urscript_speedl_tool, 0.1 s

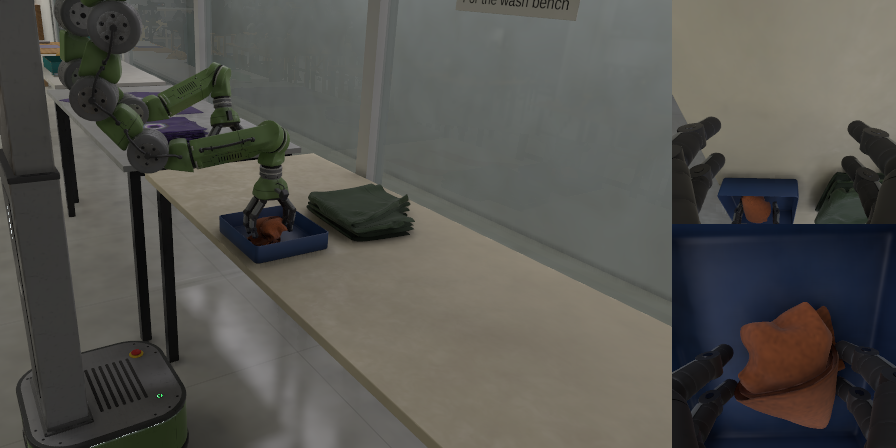R -146 619 1472, 0 100 0, -83 0 -55, 89, tips 18 -52 147, 18 52 147, -18 52 147, -18 -53 147. L -320 525 1866, 19 94 -28, 83 0 55, 112, tips 18 64 146, 18 -64 147, -18 -64 147, -18 64 147. Base. Camera 1459, 2 38 93, 100 -6 0

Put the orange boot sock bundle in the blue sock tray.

speedl(in_tool([0.002, 0.000, -0.064, 0.00, 0.00, 0.00]), a=5) # right
rq_move(23) # right
set_thumb([0.000, -0.054, 0.000]) # right
set_index([0.000, 0.057, 0.000]) # right
set_middle([0.000, 0.057, 0.000]) # right
set_ring([0.000, -0.055, 0.000]) # right
speedl(in_tool([0.000, 0.000, 0.000, 0.00, 0.00, 0.00]), a=5) # left
rq_move(29) # left
set_thumb([0.000, 0.000, 0.000]) # left
set_index([0.000, 0.000, 0.000]) # left
set_middle([0.000, 0.000, 0.000]) # left
set_ring([0.000, 0.000, 0.000]) # left
set_base([0.000, 0.000, 0.00])
